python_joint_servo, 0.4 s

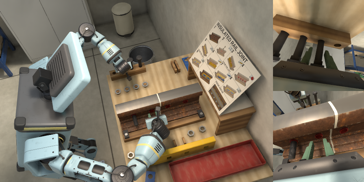R joints 109 36 -95 83 -46 46 -67, 571 -51 129, 0 81 -58, 100 0 0, 31. L joints 134 44 -133 107 -107 97 -26, 476 409 93, -1 70 -71, -100 -2 -1, 40. Torso joints 411. Base. Camera 452 -762 1316, 5 61 -79, 97 -23 -12
right.servo_j([1.900, 0.631, -1.653, 1.452, -0.796, 0.809, -1.168])
right.gripper.move(0.031)
left.servo_j([2.343, 0.762, -2.318, 1.871, -1.873, 1.696, -0.461])
left.gripper.move(0.040)
torso.move(0.411)
base.move(0.000, 0.000, 0.000)

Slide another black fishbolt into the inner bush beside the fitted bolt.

right.servo_j([1.911, 0.635, -1.654, 1.460, -0.798, 0.811, -1.158])
left.servo_j([2.341, 0.787, -2.331, 1.872, -1.902, 1.680, -0.471])
torso.move(0.407)
